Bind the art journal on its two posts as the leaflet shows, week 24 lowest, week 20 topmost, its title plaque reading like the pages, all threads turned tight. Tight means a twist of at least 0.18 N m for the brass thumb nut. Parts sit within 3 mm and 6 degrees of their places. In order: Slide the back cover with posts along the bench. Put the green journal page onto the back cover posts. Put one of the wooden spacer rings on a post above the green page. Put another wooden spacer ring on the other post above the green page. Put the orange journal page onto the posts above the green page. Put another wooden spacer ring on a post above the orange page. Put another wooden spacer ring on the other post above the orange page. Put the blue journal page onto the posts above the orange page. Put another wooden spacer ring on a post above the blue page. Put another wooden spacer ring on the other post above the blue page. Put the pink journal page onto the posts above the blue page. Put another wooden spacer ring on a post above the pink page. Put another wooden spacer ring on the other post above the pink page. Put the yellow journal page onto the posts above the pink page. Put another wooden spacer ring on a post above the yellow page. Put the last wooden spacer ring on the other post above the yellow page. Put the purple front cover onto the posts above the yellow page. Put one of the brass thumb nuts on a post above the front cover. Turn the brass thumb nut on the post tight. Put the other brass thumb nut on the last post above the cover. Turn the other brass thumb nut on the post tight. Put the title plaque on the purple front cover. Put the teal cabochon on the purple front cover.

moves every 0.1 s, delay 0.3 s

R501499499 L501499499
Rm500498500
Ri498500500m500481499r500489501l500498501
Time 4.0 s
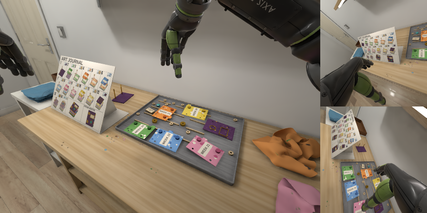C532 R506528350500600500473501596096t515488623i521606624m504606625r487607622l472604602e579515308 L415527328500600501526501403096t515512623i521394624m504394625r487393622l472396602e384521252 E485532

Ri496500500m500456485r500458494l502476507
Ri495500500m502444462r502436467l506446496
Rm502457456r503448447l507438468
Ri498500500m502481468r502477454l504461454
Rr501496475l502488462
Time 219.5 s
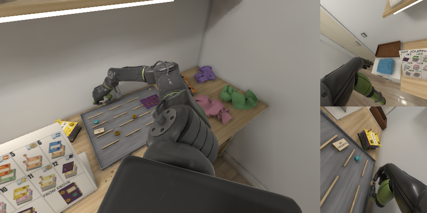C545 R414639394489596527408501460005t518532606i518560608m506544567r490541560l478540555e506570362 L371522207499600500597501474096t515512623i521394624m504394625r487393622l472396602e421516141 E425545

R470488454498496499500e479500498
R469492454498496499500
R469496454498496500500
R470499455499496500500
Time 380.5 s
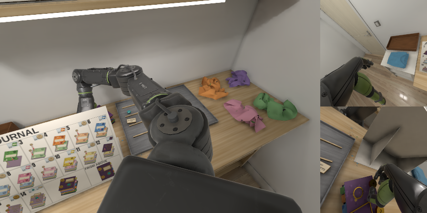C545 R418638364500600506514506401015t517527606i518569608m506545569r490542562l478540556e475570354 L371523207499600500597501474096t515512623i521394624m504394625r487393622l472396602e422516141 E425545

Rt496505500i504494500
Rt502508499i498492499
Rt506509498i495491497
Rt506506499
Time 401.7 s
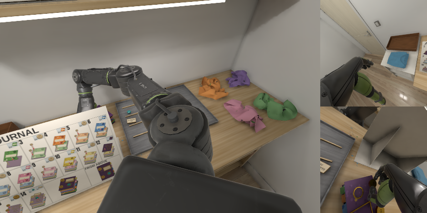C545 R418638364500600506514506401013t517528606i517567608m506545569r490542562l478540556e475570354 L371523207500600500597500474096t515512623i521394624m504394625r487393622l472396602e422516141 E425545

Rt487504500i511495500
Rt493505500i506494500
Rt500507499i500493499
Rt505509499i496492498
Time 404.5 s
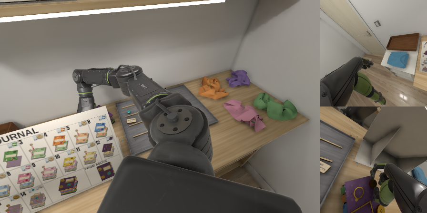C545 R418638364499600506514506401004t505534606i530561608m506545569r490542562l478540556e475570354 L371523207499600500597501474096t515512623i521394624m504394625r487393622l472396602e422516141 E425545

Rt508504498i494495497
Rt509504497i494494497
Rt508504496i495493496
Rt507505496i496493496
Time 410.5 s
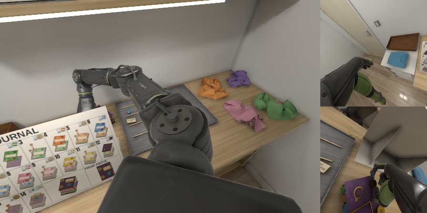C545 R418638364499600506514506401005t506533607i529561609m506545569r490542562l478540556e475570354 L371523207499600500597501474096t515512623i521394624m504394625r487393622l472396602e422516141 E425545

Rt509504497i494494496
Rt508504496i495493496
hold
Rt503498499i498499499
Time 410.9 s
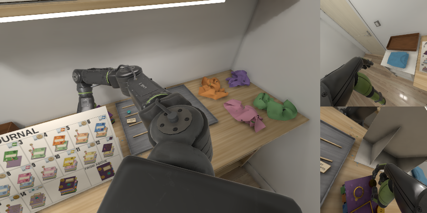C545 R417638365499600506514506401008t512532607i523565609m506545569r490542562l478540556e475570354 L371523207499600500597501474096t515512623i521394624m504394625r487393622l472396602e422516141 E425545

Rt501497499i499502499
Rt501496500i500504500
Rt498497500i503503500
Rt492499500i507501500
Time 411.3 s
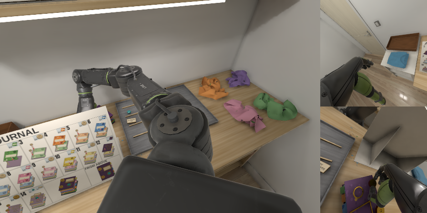C545 R418638364499600506514506401011t517529607i518565609m506545569r490542562l478540556e475570354 L371523207500600500597500474096t515512623i521394624m504394625r487393622l472396602e422516141 E425545

Rt487502500i511497500
Rt487504500i511495500
Rt493505500i506494500
Rt500507499i500493499
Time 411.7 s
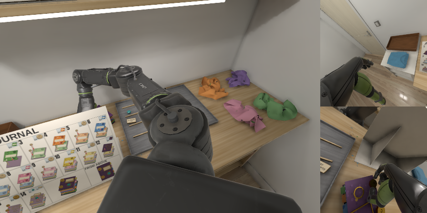C545 R418639364500600506514506401016t513526606i522568608m506545569r490542562l478540556e475570354 L371523207499600500597501474096t515512623i521394624m504394625r487393622l472396602e422516141 E425545

Rt505508499i496492498
Rt506508498i495492497
Rt506504499i496494498
Ri495495497
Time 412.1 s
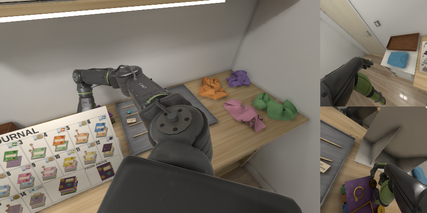C545 R418639364499600506514506401006t504533606i530561608m506545569r490542562l478540556e475570354 L371523207499600500597501474096t515512623i521394624m504394625r487393622l472396602e422516141 E425545

Rt507503498i495495497
Rt507504498i494495497
Rt508504497i494495496
Rt509504497i494494496
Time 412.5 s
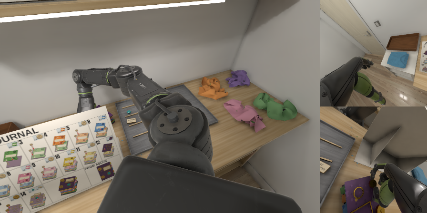C545 R418638364499600506514506401005t507533607i528562609m506545569r490542562l478540556e475570354 L371523207499600500597501474096t515512623i521394624m504394625r487393622l472396602e422516141 E425545

Rt508504496i495493496
Rt507504497
Ri498492497
Rt502497499i499501499
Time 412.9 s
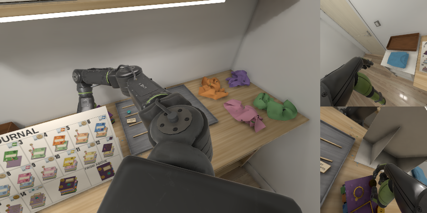C545 R418638365499600506514506401009t513532607i521565610m506545569r490542562l478540556e475570354 L371523207500600500597501474096t515512623i521394624m504394625r487393622l472396602e422516141 E425545

Rt501496499i499504499
Rt499497500i501505500
Rt495498500i506503500
Rt489501500i510499500
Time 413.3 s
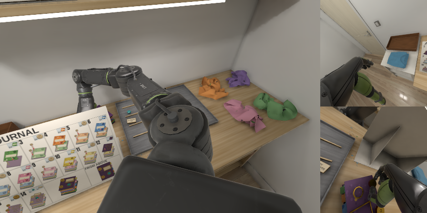C545 R418638364500600506514506401011t517529606i518565609m506545569r490542562l478540556e475570354 L371523207500600500597501474096t515512623i521394624m504394625r487393622l472396602e422516141 E425545

Rt487503500i512495500
Rt490504500i508494500
Rt497506500i502493500
Rt503508499i497492498
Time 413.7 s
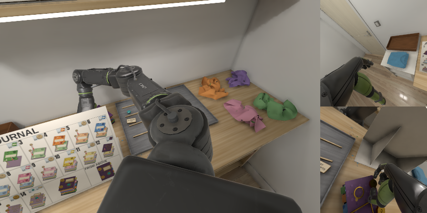C545 R418639364500600506514506401015t510527606i525568608m506545569r490542562l478540556e475570354 L371523207499600500597501474096t515512623i521394624m504394625r487393622l472396602e422516141 E425545

Rt506509498i495491497
R501499499t507506499i496494498
Rt507504499i496495498
Rt507504498i495495497
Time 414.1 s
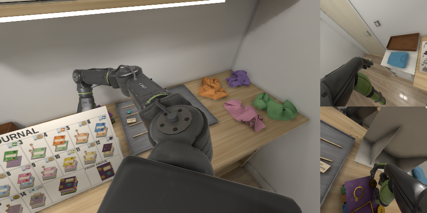C545 R418639364499600506514506401005t504533606i529561608m506545569r490542562l478540556e475570354 L371523207499600500597501474096t515512623i521394624m504394625r487393622l472396602e422516141 E425545

Rt507504498i494495497
Rt508504497i494495496
Rt509504497i494494496
Rt509504496i495493496
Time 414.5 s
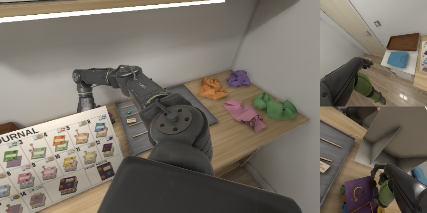C545 R418638365499600506514506401006t507533607i528562609m506545569r490542562l478540556e475570354 L371523207499600500597501474096t515512623i521394624m504394625r487393622l472396602e422516141 E425545

Ri495493496
Rt505505497
Rt502498499i498500499
Rt501497499i500503499
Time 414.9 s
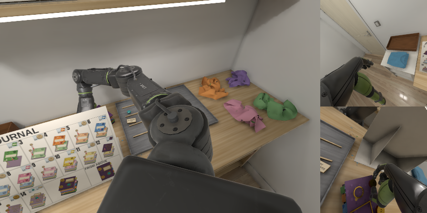C545 R418638365499600506514506401009t515531607i521565610m506545569r490542562l478540556e475570354 L371523207500600500597500474096t515512623i521394624m504394625r487393622l472396602e422516141 E425545

Rt501496500i501504500
Rt497497500i504503500
Rt491500500i508500500
Rt487502500i512497500
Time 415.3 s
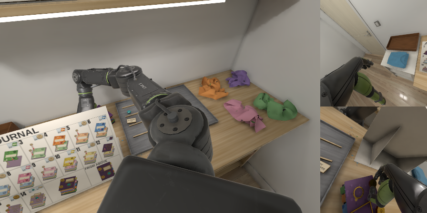C545 R418639364500600506514506401013t517528606i518567608m506545569r490542562l478540556e475570354 L371523207499600500597501474096t515512623i521394624m504394625r487393622l472396602e422516141 E425545

Rt488504500i510495500
Rt494505500i505494500
Rt501507500i499493499
Rt505509499i495491498
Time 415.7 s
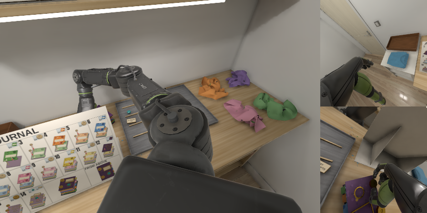C545 R418639365500600506514506401014t507527606i528567609m506545569r490542562l478540556e475570354 L371523207499600500597501474096t515512623i521394624m504394625r487393622l472396602e422516141 E425545

Rt507507499i495493498
hold
Rt507504498i496495497
Rt507504497i495495496
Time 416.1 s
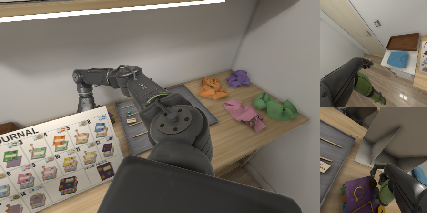C545 R418639364499600506514506401004t505534607i529561609m506545569r490542562l478540556e475570354 L371523207499600500597501474096t515512623i521394624m504394625r487393622l472396602e422516141 E425545

Rt508504497i494495496
Rt508504497i493495497
Rt508504497i494494497
Rt508505496i495493496
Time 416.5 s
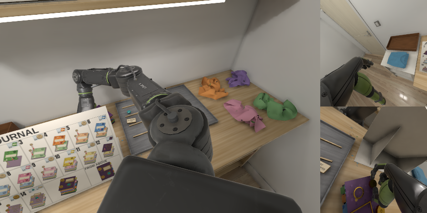C545 R418638365499600506514506401007t508532607i527563609m506545569r490542562l478540556e475570354 L371523207499600500597501474096t515512623i521394624m504394625r487393622l472396602e422516141 E425545

Ri496492496
Rt502498499i497499499
Rt501497499i499502499
Rt501496500i501504500
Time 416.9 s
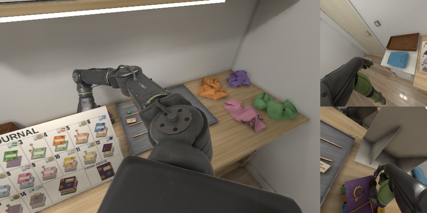C545 R418639365499600506514506401010t516531607i520565609m506545569r490542562l478540556e475570354 L371523207500600500597500474096t515512623i521394624m504394625r487393622l472396602e422516141 E425545

Rt498497500i502504500
Rt493499500i506501500
Rt489502500i511498500
Rt488503500i512495500
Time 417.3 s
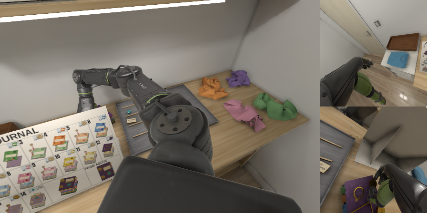C545 R418639364500600506514506401015t517527606i518568609m506545569r490542562l478540556e475570354 L371523207499600500597501474096t515512623i521394624m504394625r487393622l472396602e422516141 E425545

Rt492504500i508495500
Rt498506500i501493499
Rt504509499i496492498
Rt506509498i494491497
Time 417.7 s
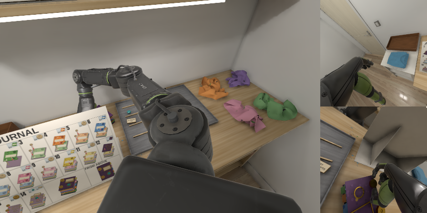C545 R418639365499600506514506401012t505528606i530566609m506545569r490542562l478540556e475570354 L371523207499600500597501474096t515512623i521394624m504394625r487393622l472396602e422516141 E425545

Rt506505499i496494498
Ri495495497
Rt507504498
Rt507504498i494495497
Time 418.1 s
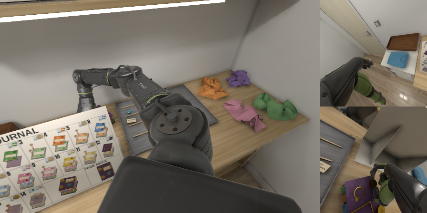C545 R418639365499600506514506401004t505534607i529561609m506545569r490542562l478540556e475570354 L371523207499600500597501474096t515512623i521394624m504394625r487393622l472396602e422516141 E425545

Rt508504497i494495496
Rt509504497
Rt508504496i495493496
Rt507505497i496492497
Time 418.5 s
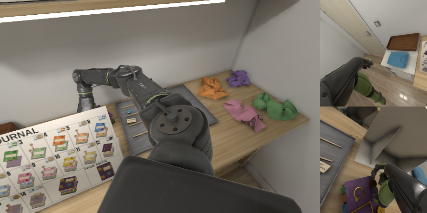C545 R418638365499600506514506401007t509532607i526563610m506545569r490542562l478540556e475570354 L371523207499600500597501474096t515512623i521394624m504394625r487393622l472396602e422516141 E425545

Rt506505497
Rt502498499i498500499
Rt501497499i500504499
Rt500497499
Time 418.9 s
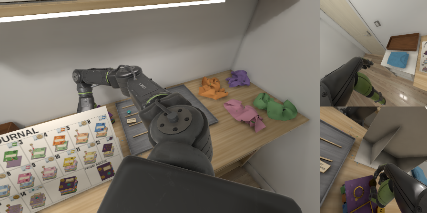C545 R418638365499600506514506401010t516530607i519565609m506545569r490542562l478540556e475570354 L371523207500600500597500474096t515512623i521394624m504394625r487393622l472396602e422516141 E425545

Rt495498500i504503500
Rt490500500i509499500
Rt486502500i512496500
Rt490504500i510495500
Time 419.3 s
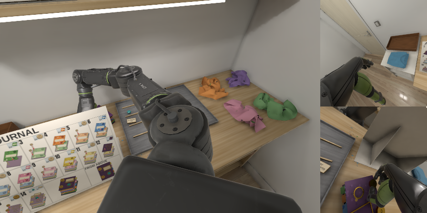C545 R418639364500600506514506401015t517527606i518568608m506545569r490542562l478540556e475570354 L371523207499600500597501474096t515512623i521394624m504394625r487393622l472396602e422516141 E425545

Rt496505500i504494499
Rt502508499i498492498
Rt506509499i495491498
Rt506506499
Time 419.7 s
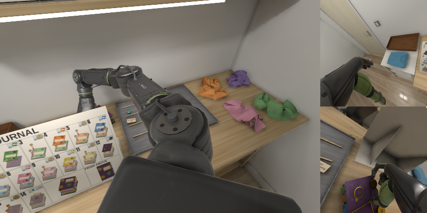C545 R418639365499600506514506401011t504529606i531565609m506545569r490542562l478540556e475570354 L371523207499600500597501474096t515512623i521394624m504394625r487393622l472396602e422516141 E425545

Ri496495498
Rt507504498i495495497
Rt507504498i494496497
Rt508504497i494496497
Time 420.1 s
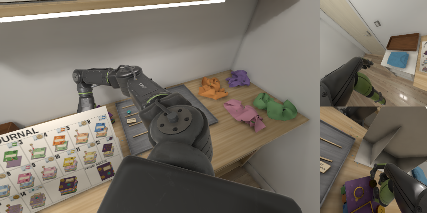C545 R418638365499600506514506401004t506534607i529560609m506545569r490542562l478540556e475570354 L371523207499600500597501474096t515512623i521394624m504394625r487393622l472396602e422516141 E425545

Rt508504497i494495497
Rt508504496i494494496
Rt507504496
Rt507505497i497492497
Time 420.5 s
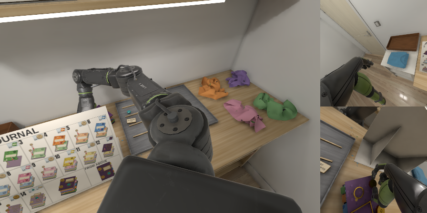C545 R418638365499600506514506401008t510532607i525564610m506545569r490542562l478540556e475570354 L371523207499600500597501474096t515512623i521394624m504394625r487393622l472396602e422516141 E425545

Rt503498499i498499499
Rt502497499i499502499
Rt501496499i500504499
Rt498497500i503504500
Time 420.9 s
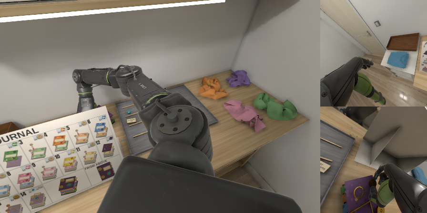C545 R418638364499600506514506401010t517530607i518565609m506545569r490542562l478540556e475570354 L371523207500600500597500474096t515512623i521394624m504394625r487393622l472396602e422516141 E425545

Rt492499500i508501500
Rt487502500i511497500
Rt487504500i511495500
Rt493505500i506494500
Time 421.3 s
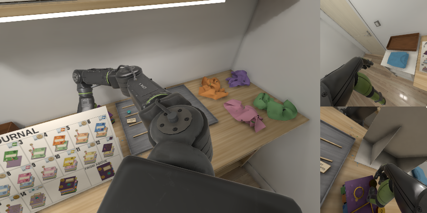C545 R418639364500600506514506401016t516526606i519569608m506545569r490542562l478540556e475570353 L371523207499600500597501474096t515512623i521394624m504394625r487393622l472396602e422516141 E425545

Rt500507499i500493499
Rt505509499i496491498
Rt506508499i495492498
R501499499t506505499i496495498
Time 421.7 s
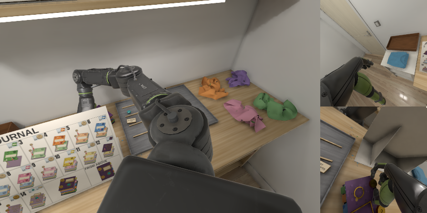C545 R418639365499600506514506401009t503530606i531563608m506545569r490542562l478540556e475570354 L371523207499600500597501474096t515512623i521394624m504394625r487393622l472396602e422516141 E425545

Rt506504498i495495497
Rt507504498i494495497
Rt508504498i494495497
Rt508504497i494495496
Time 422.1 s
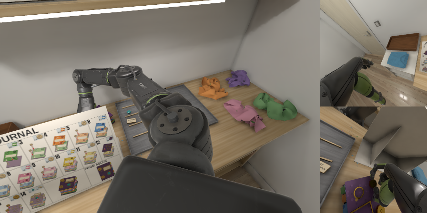C545 R418638365499600506514506401004t506534607i529561609m506545569r490542562l478540556e475570354 L371523207499600500597501474096t515512623i521394624m504394625r487393622l472396602e422516141 E425545

Rt508504496i494494496
Rt508504496i495493496
Ri496492497
Rt505505497i498492497
